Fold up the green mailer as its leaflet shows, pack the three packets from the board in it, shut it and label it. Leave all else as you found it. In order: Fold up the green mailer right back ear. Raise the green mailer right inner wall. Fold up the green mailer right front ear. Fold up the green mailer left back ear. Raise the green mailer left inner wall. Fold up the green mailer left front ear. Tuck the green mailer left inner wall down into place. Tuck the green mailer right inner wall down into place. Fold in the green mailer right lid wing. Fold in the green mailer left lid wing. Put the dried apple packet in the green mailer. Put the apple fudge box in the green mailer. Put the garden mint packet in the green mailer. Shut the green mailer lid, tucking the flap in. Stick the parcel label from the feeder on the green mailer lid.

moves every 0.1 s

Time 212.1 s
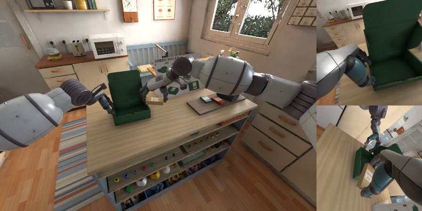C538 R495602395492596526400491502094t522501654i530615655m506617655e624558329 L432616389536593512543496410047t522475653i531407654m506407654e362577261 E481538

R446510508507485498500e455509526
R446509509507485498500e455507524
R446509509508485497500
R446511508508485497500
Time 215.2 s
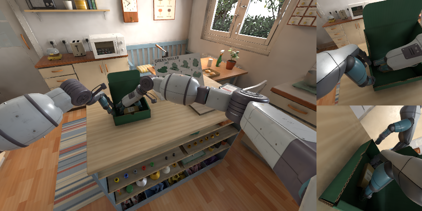C538 R455631407486591539406500466111t522492654i530624655m506624655e584574344 L432616389536593512543496410047t522475653i531407654m506407654e362577261 E481538

R502484497
R503468492
R504458489e512478502
R506459488e513477502
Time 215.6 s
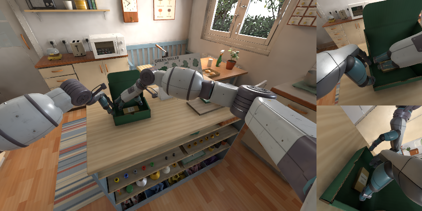C538 R457620404486591539406500466111t522492654i530624655m506624655e588570344 L432616389536593512543496410047t522475653i531407654m506407654e362577261 E481538

R515461489498503500500
R528468489495507501500
R544476491493512502500
R556485493492515503500
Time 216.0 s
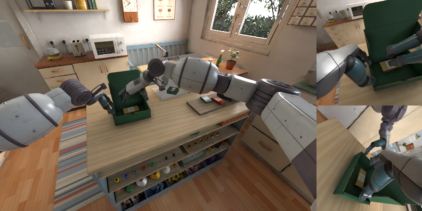C538 R470605398488593535403496478111t522492654i530624655m506624655e600563342 L432616389536593512543496410047t522475653i531407654m506407654e362577261 E481538

R562492493491517503500e556491475
R562493494490517503500e555489472
R562492495490517503500e552488470
R562494497490517503500e549490468
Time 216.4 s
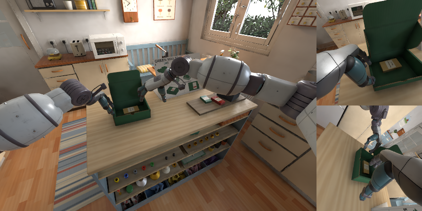C538 R496601395491596526400490503111t522492654i530624655m506624655e622559331 L432616389536593512543496410047t522475653i531407654m506407654e362577261 E481538

R562496501492517502500e544491468
R561497506493516501500e539490469
R558499513495516500500e533490472
R556501518496515500500e527491475
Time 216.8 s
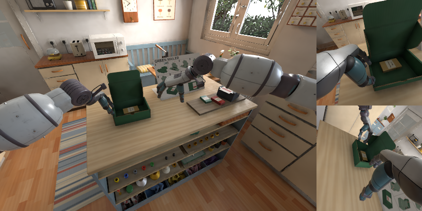C538 R521600398495598520404490526111t522492654i530624655m506624655e639555318 L432616390536593512543496410047t522475653i531407654m506407654e362577261 E481538

R555503521497514499500e522493478
R555503524497514499500e519493480
R554503525498515499500e517493482
R554503525498515499500
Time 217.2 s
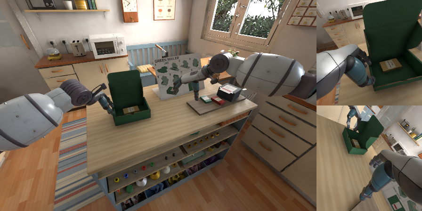C538 R544600406499599517411491546111t522492654i530624655m506624655e648552309 L432616389536593512543496410047t522475653i531407654m506407654e362577261 E481538

R554503524498514499500
R554503524498514499500
R554503524498514498500
R554502525498515498500
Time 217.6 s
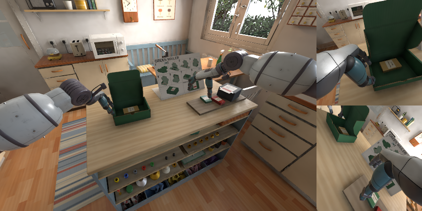C538 R563601414502599514421494560111t522492654i530624655m506624655e652550303 L432616389536593512543496410047t522474653i531407654m506407654e362577261 E481538

R554503525498515499500e506494492
R554504524498514499500
R554503524498514499500
R554504524498514498500
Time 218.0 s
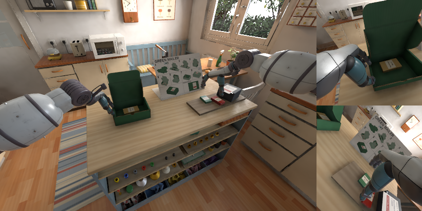C538 R586602424506599509434497575111t522492654i530624655m506624655e654549301 L432616390536593512543496410047t522475653i531407654m506407654e362577261 E481538

R554503525498515498500
R550503523498514499500
R532503515499509499500
R512502507
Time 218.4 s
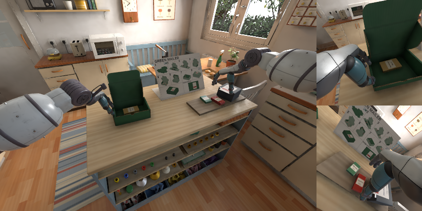C538 R606603432508600505449499586111t522492654i530624655m506624655e654550301 L432616390536593512543496410047t522475653i531407654m506407654e362577261 E481538

hold
hold
hold
hold
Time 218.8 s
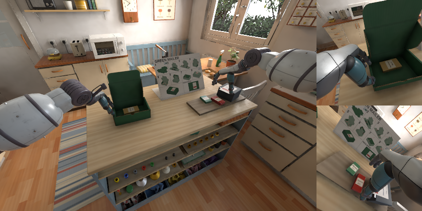C538 R606602432509599506449499586111t522492654i530624655m506624655e654550301 L432616390536593512543496410047t522475653i531407654m506407654e362577261 E481538

R500519503
R501537505500499500500e498504503
R503549505499498500500
R503545505
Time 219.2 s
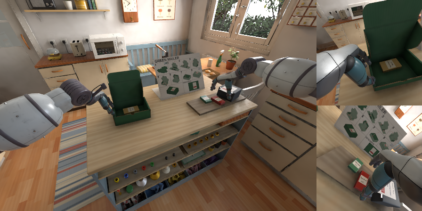C538 R607613433508599506448500586111t522492654i530624655m506624655e653551302 L432616390536593512543496410047t522475653i531407654m506407654e362577261 E481538

R502537503
R502528503
R502521503
R501519502
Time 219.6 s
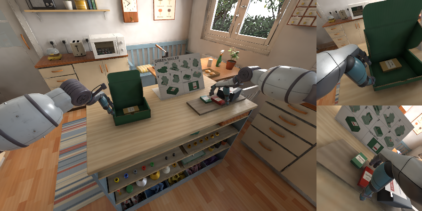C538 R608625433508600505448500585111t522492654i530624655m506624655e652554303 L432616389536593512543496410047t522475653i531407654m506407654e362577261 E481538

R500513502
hold
hold
Ri500499500m500499500
Rt500503500i500495500m500495500
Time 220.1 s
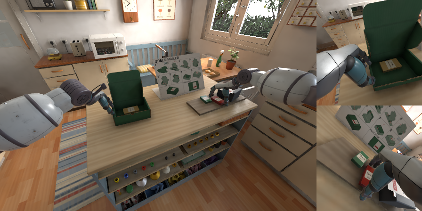C538 R608628433508599506448500585110t522492654i530623655m506623655e652555303 L432616390536593512543496410047t522475653i531407654m506407654e362577261 E481538

Rt500507500i500492500m500492500
Rt499509500i500490500m500490500
Rt499509499i500490500m500489500
Rt500509499i500490500m500489500
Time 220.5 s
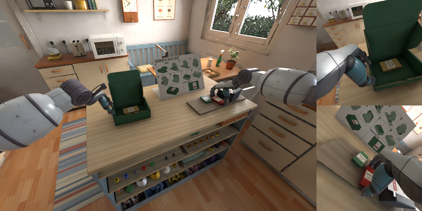C538 R608628433508599506448500585086t521504653i530610655m506611655e652555303 L432616389536593512543496410047t522475653i531407654m506407654e362577261 E481538

Rt500509500i500496500m500495500
Rt500499500i500501500m500499500
Rt500505501i500498500m500499500
Rt500510500i500493500m500496499
Rt500515500i500491500m500495499
hold
Rt500515500i500491500m500494500
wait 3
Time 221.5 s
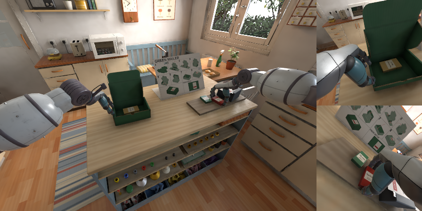C538 R608628433508599506448500585080t521507653i530607655m506608655e652555303 L432616389536593512543496410047t522475653i531407654m506407654e362577261 E481538

R498479501
R495457499
R488443496
R479450491500498500500
